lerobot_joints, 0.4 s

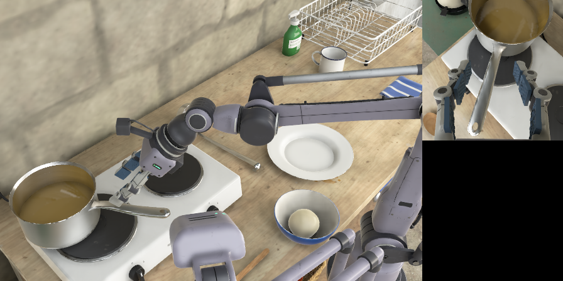R joints -33 -3 103 11 49 164, 417 313 232, 48 48 -74, 71 -71 0, 60. Camera -146 635 905, 52 -53 -66, -72 -70 0
{"j1.pos": -33.2, "j2.pos": -3.2, "j3.pos": 102.9, "j4.pos": 10.7, "j5.pos": 48.7, "j6.pos": 164.3, "grip.pos": 57}

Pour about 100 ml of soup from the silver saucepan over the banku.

{"j1.pos": -34.4, "j2.pos": 8.1, "j3.pos": 109.4, "j4.pos": 6.3, "j5.pos": 59.5, "j6.pos": 168.3, "grip.pos": 57}
